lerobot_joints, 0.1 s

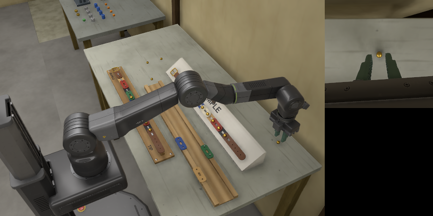R joints 13 79 13 2 82 -18, 818 -240 43, 9 1 -100, 8 -100 0, 25. Torso joints 477. Base. Camera 83 -791 1020, 26 67 -70, 91 -41 -5
{"j1.pos": 13.4, "j2.pos": 79.4, "j3.pos": 13.2, "j4.pos": 1.8, "j5.pos": 82.2, "j6.pos": -18.3, "grip.pos": 23, "t1.pos": 477.0, "forward.pos": 0.0, "left.pos": 0.0, "turn_left.pos": 0.0}

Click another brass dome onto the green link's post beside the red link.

{"j1.pos": 13.3, "j2.pos": 79.8, "j3.pos": 13.6, "j4.pos": 1.7, "j5.pos": 81.5, "j6.pos": -18.2, "grip.pos": 23, "t1.pos": 476.9, "forward.pos": 0.0, "left.pos": 0.1, "turn_left.pos": 0.0}
